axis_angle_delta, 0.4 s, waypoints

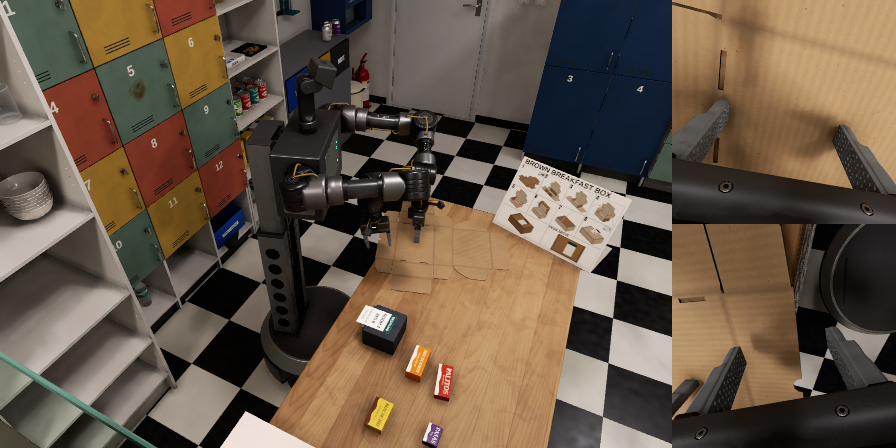R 320 -59 40, 18 2 -98, -98 -12 -18, 76. L 466 68 15, 1 0 -100, 2 -100 0, 99. Base. Camera 474 -1444 1305, -18 75 -64, 98 20 -3

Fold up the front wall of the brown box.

right position: -0.1 0.8 0.2; rotation: 0.07 -0.15 -0.99 6.3
left position: -0.2 0.2 -0.9; rotation: 0.79 0.61 0.06 0.2; gripper: 10.0
base: 0.0 0.0 0.0
